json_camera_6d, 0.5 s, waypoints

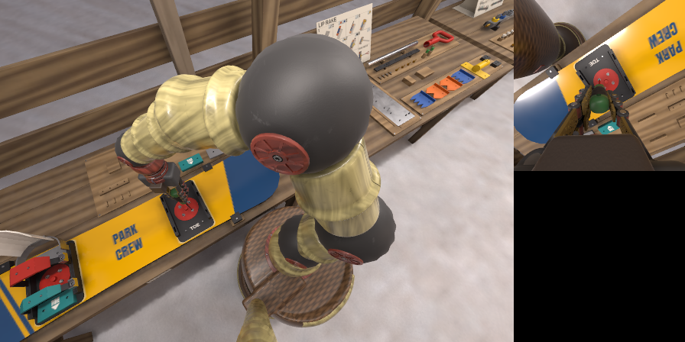R -268 82 702, 0 48 88, -100 2 -2, 30. Base. Camera 865, 0 -48 -88
{"arm": {"position": [-0.268, 0.082, 0.702], "rotation": [0.028, 0.878, -0.479, -1.000, 0.024, -0.015], "gripper": 0.030}, "base": [0.000, 0.000, 0.000]}

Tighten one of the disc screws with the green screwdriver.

{"arm": {"position": [-0.267, 0.086, 0.709], "rotation": [0.122, 0.872, -0.474, -0.992, 0.105, -0.063], "gripper": 0.022}, "base": [0.000, 0.000, 0.000]}
